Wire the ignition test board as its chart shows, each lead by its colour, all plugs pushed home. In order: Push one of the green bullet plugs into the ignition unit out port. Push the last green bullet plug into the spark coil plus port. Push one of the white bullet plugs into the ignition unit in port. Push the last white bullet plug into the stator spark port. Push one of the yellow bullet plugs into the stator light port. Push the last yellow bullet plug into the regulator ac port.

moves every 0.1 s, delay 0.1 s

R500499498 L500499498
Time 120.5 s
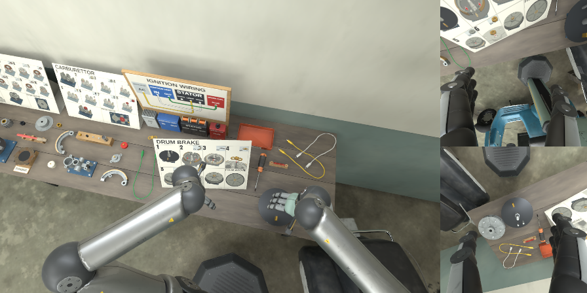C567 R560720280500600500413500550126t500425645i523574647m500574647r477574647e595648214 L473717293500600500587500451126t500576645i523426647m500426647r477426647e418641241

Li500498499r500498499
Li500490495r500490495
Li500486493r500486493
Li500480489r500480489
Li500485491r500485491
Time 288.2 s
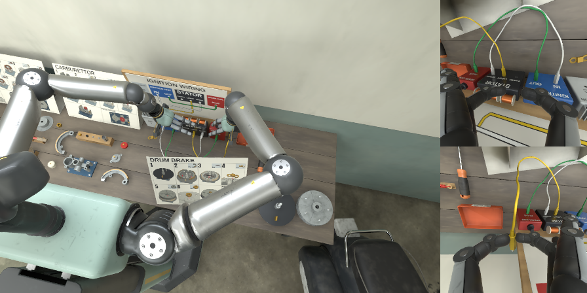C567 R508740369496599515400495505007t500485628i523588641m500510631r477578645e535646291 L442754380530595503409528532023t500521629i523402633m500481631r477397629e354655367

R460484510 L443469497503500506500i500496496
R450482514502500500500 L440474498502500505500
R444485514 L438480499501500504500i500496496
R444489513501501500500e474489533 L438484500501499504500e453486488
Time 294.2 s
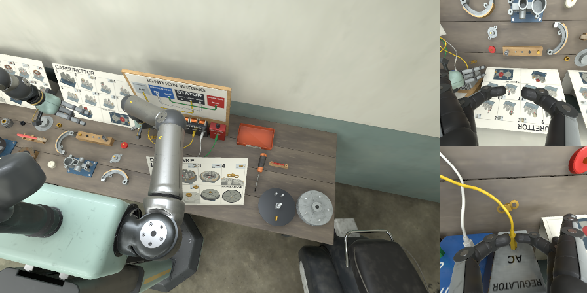C567 R406785396497599516402494518005t500486628i523588641m500509630r477578645e457676343 L335725382509599513405505530023t500521629i523397629m500481631r477397629e271643327

R500497503500496500500
R498497504500492500500
R498497506501493500500
R499497507501496500500
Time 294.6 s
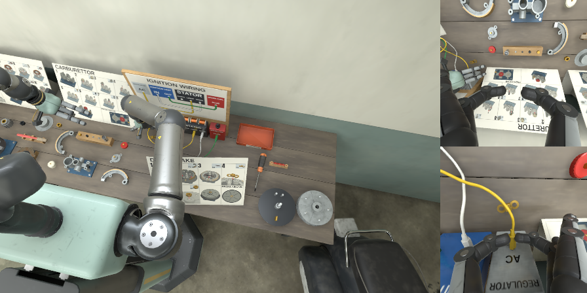C567 R405785396496599515401494512005t500486629i523588641m500509630r477578645e457676343 L335725382509599513405505530023t500521629i523397629m500481631r477397629e271643327

R500497508501498500500
R500498508
R500497509
R501497510
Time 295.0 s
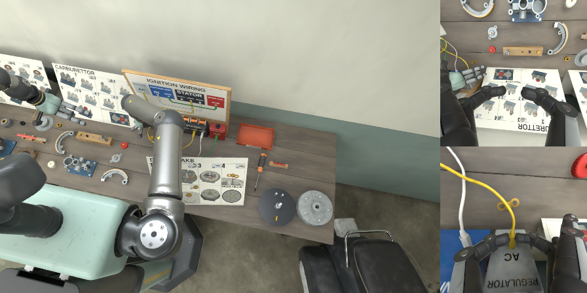C567 R405785397496599515400495508006t500485629i523588641m500509630r477578645e456676343 L335725382509599513405505530023t500521629i523397629m500481631r477397629e271643327

hold
hold
R500498506
R499498503
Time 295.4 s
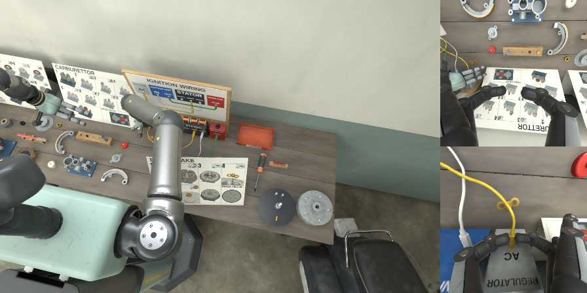C567 R405785398496599515400495508006t500485629i523588641m500509630r477578645e455676343 L335725382509599513405505530023t500521629i523397629m500481631r477397629e271643327

R499498501
R498498499
R498498499e497498500
Re495496500
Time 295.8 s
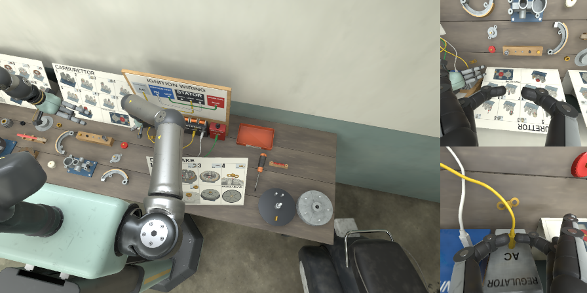C567 R405785397496599516401495509006t500485629i523588641m500508630r477578645e456675343 L335725383509599513405505530023t500521629i523397629m500481631r477397629e271643327

hold
R498498499
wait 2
R499498501500499501500
R500498502
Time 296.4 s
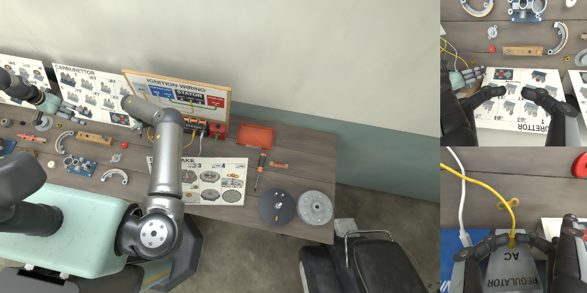C567 R405785397496599516401495509006t500485629i523588641m500508630r477578645e456674343 L335725383509599513405505530023t500521629i523397629m500481631r477397629e271643327

R500498504500499500500
R500498507
R501498509
R501497511 L501500500
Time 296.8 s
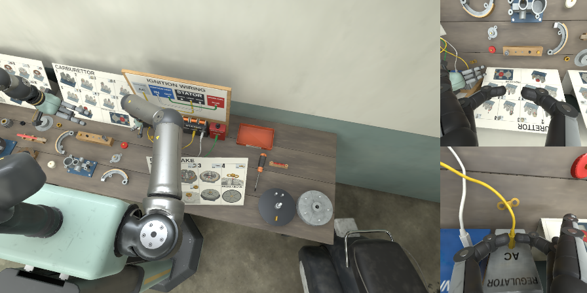C567 R405785397496599515400495508006t500485629i523588641m500509630r477578645e455675343 L335725382509599513405505530023t500521629i523397629m500481631r477397629e271643327

R501497511
hold
R500498506
R499497502
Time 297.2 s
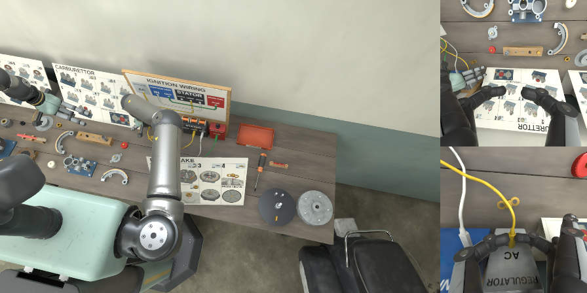C567 R406785398496599514400495508006t500485629i523588641m500509630r477578645e454675343 L335725382509599513405505530023t500521629i523397629m500481631r477397629e271643327

R499497499
R498498497
hold
hold
